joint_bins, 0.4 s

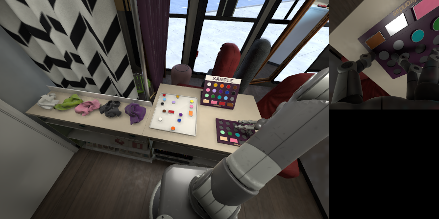R joints 45 36 -3 104 -9 48 -111, 428 -400 37, 1 1 -100, 67 74 1, 42, tips 0 -35 176, 30 122 159, 0 30 178, -30 123 159. Torso joints 758. Base. Camera 16 164 771, 62 6 -78, 10 -99 0

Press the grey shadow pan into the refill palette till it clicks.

126 124 135 129 134 133 129 66 128 131 128 128 128 127 128 128 128 128 129 127 128 128 128 128
